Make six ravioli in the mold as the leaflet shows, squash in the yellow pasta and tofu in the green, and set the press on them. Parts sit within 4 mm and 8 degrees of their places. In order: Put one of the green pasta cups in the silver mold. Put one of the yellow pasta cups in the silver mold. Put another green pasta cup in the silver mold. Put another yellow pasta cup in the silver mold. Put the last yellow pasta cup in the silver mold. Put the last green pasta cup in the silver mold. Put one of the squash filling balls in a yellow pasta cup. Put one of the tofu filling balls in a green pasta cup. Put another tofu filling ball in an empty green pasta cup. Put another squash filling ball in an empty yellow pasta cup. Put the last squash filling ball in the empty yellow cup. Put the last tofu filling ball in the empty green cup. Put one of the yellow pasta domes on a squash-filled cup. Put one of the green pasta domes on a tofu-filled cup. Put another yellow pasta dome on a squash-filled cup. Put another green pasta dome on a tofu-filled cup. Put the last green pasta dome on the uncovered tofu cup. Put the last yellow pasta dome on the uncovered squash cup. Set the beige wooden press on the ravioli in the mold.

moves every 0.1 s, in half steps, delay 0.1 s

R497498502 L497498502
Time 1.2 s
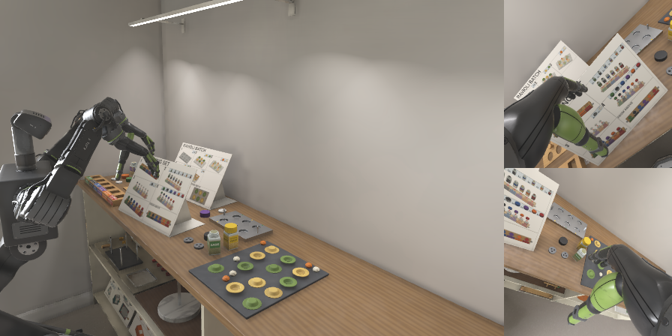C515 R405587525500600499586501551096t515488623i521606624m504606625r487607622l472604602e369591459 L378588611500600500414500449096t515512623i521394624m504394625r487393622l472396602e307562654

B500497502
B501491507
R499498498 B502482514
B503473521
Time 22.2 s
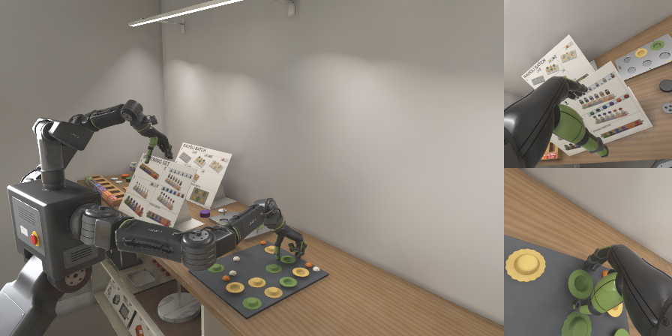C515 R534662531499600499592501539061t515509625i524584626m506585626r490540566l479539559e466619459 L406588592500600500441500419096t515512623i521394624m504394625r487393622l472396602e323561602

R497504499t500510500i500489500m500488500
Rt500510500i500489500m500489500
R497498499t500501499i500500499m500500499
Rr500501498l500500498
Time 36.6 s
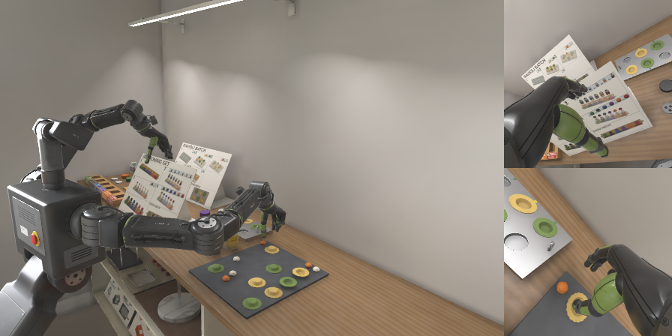C515 R522652558500600500562500579062t515508624i524585625m506585625r490541566l478540559e469616473 L405588592500600500441500419096t515512623i521394624m504394625r487393622l472396602e323561602

R549498406500528500500
R545496404500528500500
R543496404500528500500
R539496401499528498500
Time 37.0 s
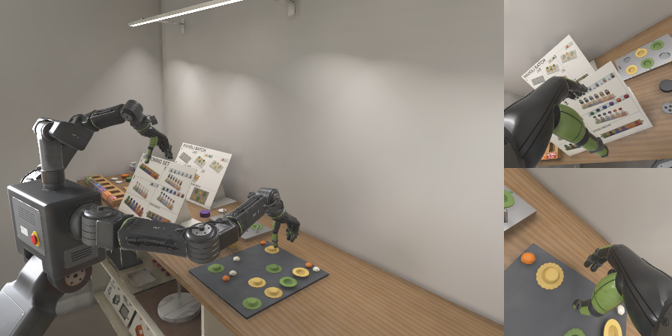C515 R532652538500600501577500564062t515508624i524585625m506585625r490541566l478540559e467616462 L405588592500600500441500419096t515512623i521394624m504394625r487393622l472396602e323561602

R538498400499528498500
R536500401500528500500
R533504407500528500500
R522514431498524501500
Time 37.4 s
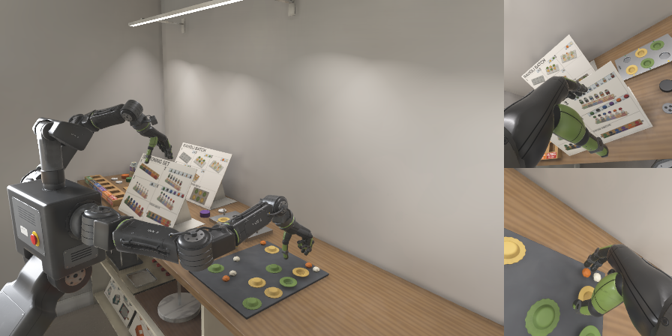C515 R541653516500600501589500546062t515508624i524585625m506585625r490541566l478540559e463616453 L405588592500600500441500419096t515512623i521394624m504394625r487393622l472396602e323561602

R512522459498516501500
R504516483499508498500
hold
hold
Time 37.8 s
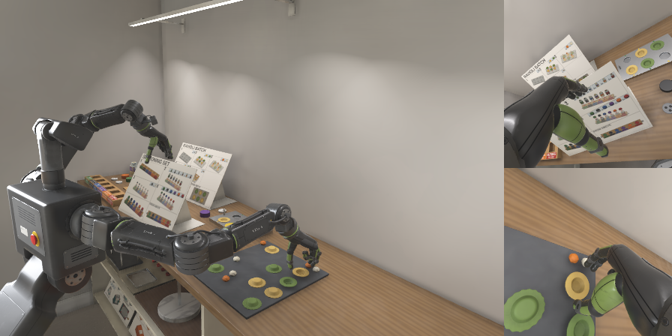C515 R543656511500600500592500539062t515508624i524585625m506585625r490541566l478540559e463617451 L405589592500600500441500419096t515512623i521394624m504394625r487393622l472396602e323562602

hold
hold
R497496499
R496494500
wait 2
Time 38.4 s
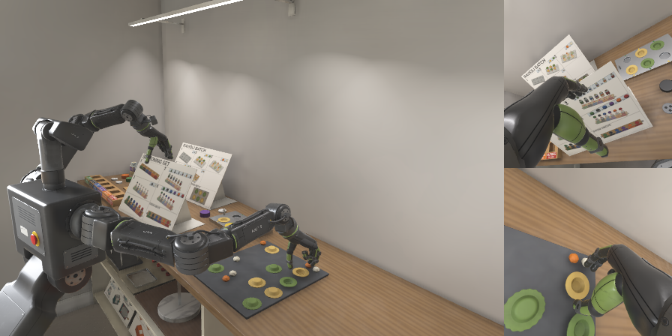C515 R543656511500600500592500539062t515508624i524585625m506585625r490541566l478540559e463617451 L405588592500600500441500419096t515512623i521394624m504394625r487393622l472396602e323561602

hold
R499512498501500502500
R499526498
R497528499
R497520499t500507500i500493500m500494500
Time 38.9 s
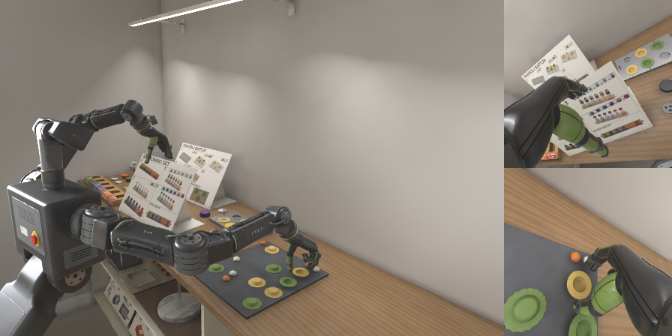C515 R543660511499600500592501539062t515508624i524585625m506585625r490541566l478540559e462617451 L405588592500600500441500419096t515512623i521394624m504394625r487393622l472396602e323561602

R497510499t500513500i500487500m500488500
R497504499t500512500i500488500m500488500
Rt501500500i500499500m500496500
Rt501502500m500502500r500500499
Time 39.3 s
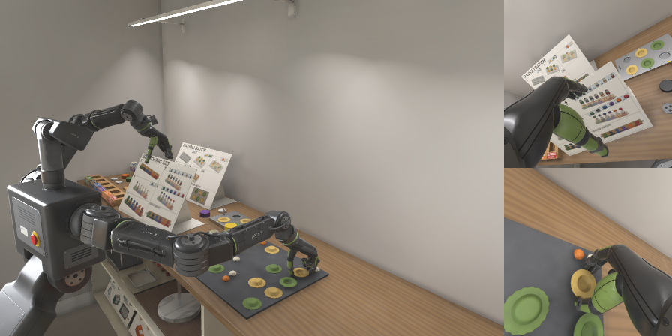C515 R543662511499600501592501539049t515513625i524577625m506577626r490541566l478540559e462618451 L405588592500600500441500419096t515512623i521394624m504394625r487393622l472396602e323561602

R497500499r500500498l501500499
R497498499r500500497l501500498
R497486499500498500500t500504500i500499500m500499499
R497470502500494500500m500498499
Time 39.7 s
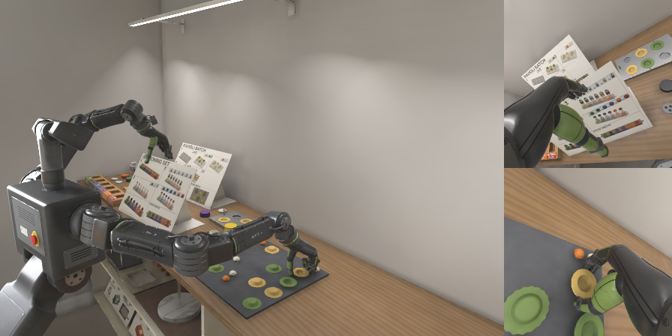C515 R543663511499600500592501539051t515513624i524579625m506580626r490541564l479540558e462618451 L405588592500600500441500419096t515512623i521394624m504394625r487393622l472396602e323561602

R490448511502486499500i500498500l500500499
R482436524502478499500e503484505 Le502500499
R464446547499474498500
R450466570499472498500
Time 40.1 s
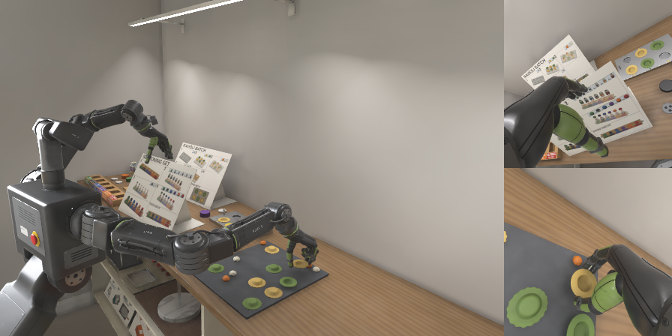C515 R541652515499600501586500550051t515513625i524579625m506579625r490541563l479540557e463615452 L405588592500600500441500419096t515512623i521394624m504394625r487393622l472396602e323561602

R443486585500472500500
R442494587501474502500
R441496586500474500500
R441496586500474500500
